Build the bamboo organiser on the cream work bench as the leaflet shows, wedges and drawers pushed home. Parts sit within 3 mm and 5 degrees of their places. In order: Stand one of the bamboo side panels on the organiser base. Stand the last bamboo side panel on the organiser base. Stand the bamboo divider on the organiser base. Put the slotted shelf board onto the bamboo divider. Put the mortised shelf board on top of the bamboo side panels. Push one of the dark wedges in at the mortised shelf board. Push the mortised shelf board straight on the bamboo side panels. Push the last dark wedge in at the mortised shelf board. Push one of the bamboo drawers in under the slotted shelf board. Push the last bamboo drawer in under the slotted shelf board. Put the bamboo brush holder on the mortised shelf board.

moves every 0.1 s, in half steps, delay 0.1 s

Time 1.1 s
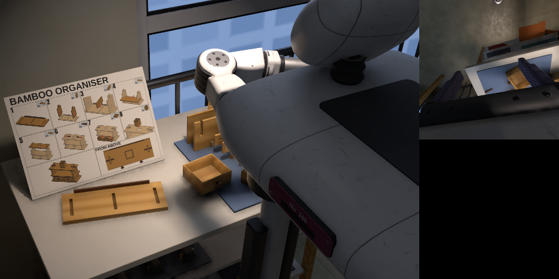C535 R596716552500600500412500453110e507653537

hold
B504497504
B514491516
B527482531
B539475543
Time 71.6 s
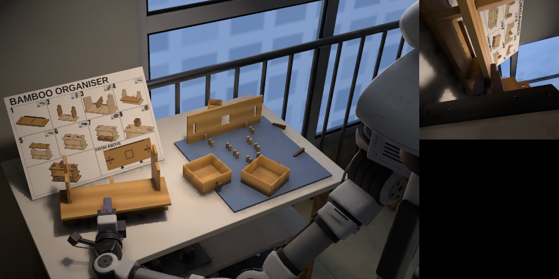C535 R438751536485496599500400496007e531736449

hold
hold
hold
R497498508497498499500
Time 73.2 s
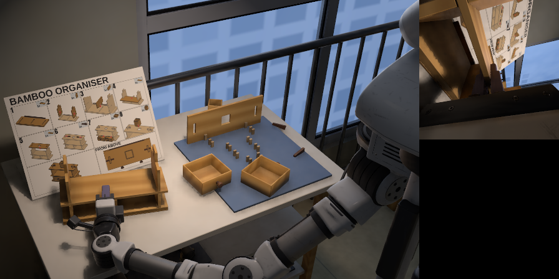C535 R435751547485500599500400500007e526734455

hold
R500500500500500500515
hold
hold
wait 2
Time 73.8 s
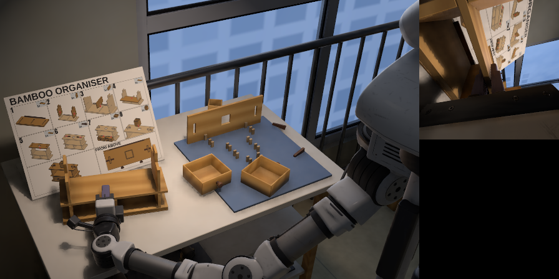C535 R435751547485500599500400500022e526734455

hold
R501500497
R503500484
R505500468
R509498452
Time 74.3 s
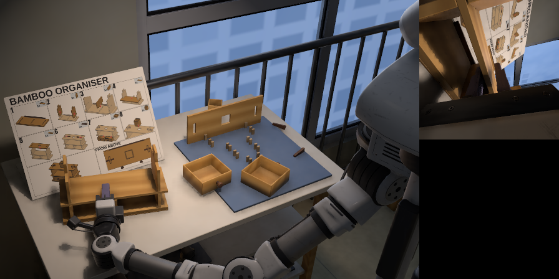C535 R436751544485500599500400500022e528734452

R512498440
R509500445
R507500461
R503502480
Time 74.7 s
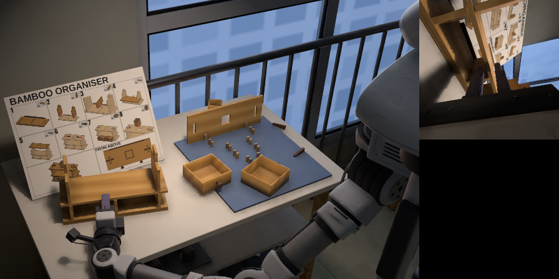C535 R438751533485500599500400500022e531735446

R502500493
hold
R500500500
R500498500498500501503
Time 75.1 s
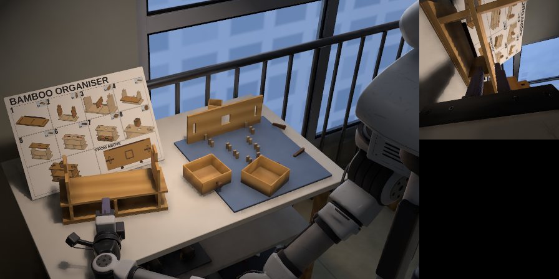C535 R438751532485500599500400500022e532735446

R503482503494502507500
R507466506490504514500
R511450513484506521500
R517442521480510527500
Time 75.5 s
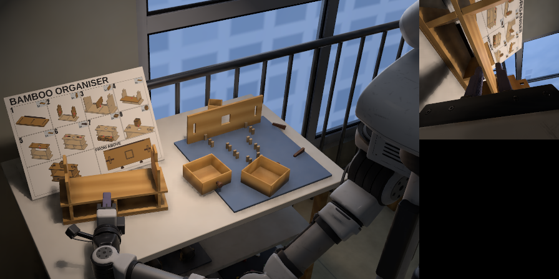C535 R439744533487506599510401507025e531732442

R523438528479512529500
R528444534479512529500
R531448537479512529500
R535452540481514529500
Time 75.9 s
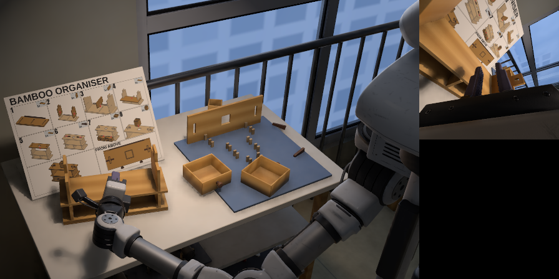C535 R445732540493519598533408520025e528724437

R538454543480516527500
R539458547480516527500
R540462549483518528500e473448497
R542464548485520527500e474450504
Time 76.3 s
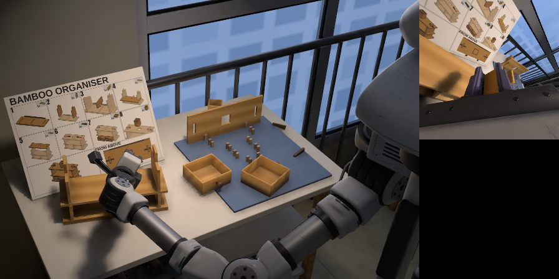C535 R454723550500532595554420527025e522713435

R543466550483520528500e472452511
R543470552483520528500
R544474554484520525500
R544476554486522525500
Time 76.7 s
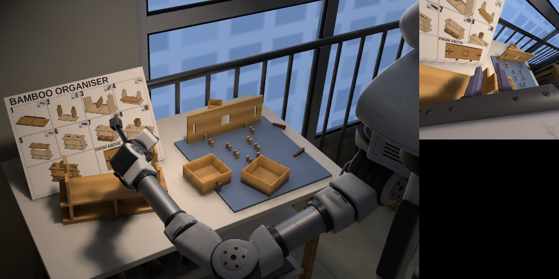C535 R465715563507545589575439525025e517703438

R547480555486524525500
R546486553486524525500
R546498553486524525500
R543510550487524522500
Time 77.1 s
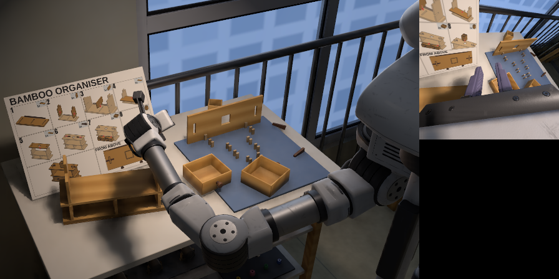C535 R475714574513556582589457515025e511695446

R531520537490520519500
R519524523492516514500
R511516511
R503506503499502503500
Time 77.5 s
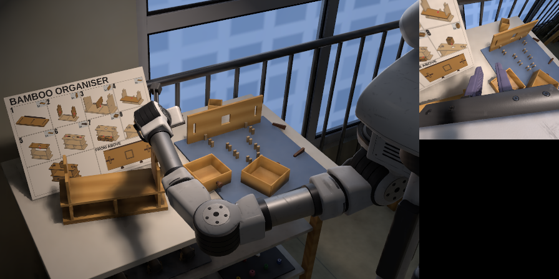C535 R479717579516561578593464509025e509693451

R500500500
hold
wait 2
B501498501
B502493503
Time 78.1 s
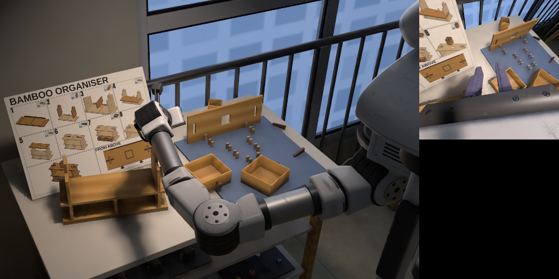C535 R479717579515561578593465509025e509693452

B503485506
B505476510
B506469513
B507465515
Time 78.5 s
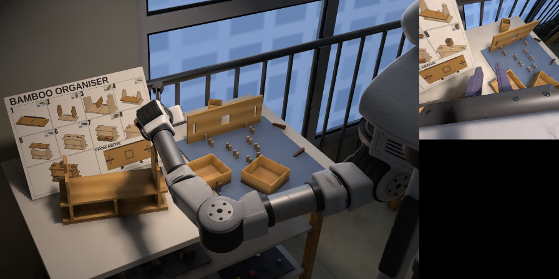C535 R480717583513561579593465511025e513693456

B508463515
B508463515
B508465515
B507469514
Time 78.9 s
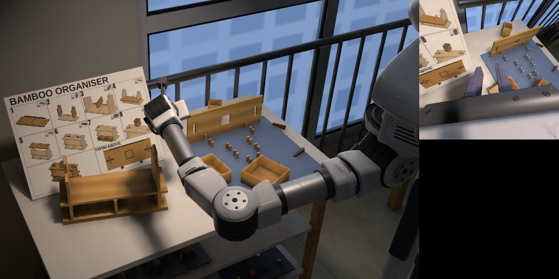C535 R482717589510561579592465515025e521693465

B506474511
B504481508
B502489505
hold
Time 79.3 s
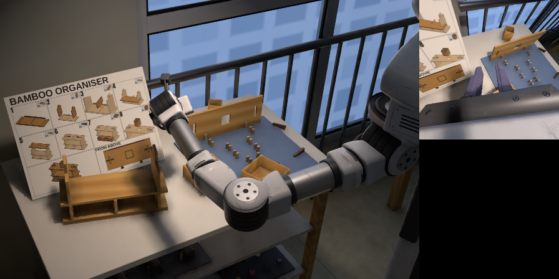C535 R482718593507561579592465518025e525693469

hold
hold
hold
hold
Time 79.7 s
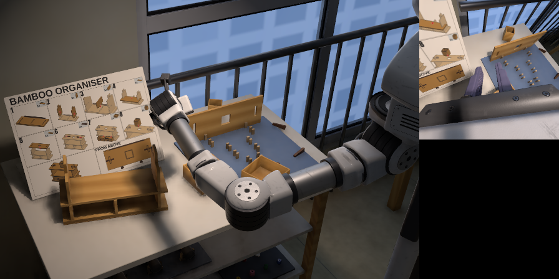C535 R482717593507561579592465518025e524693469

R510490503494510507500
R522484507490520514500
R530488523489526517500
R533498537487528518500
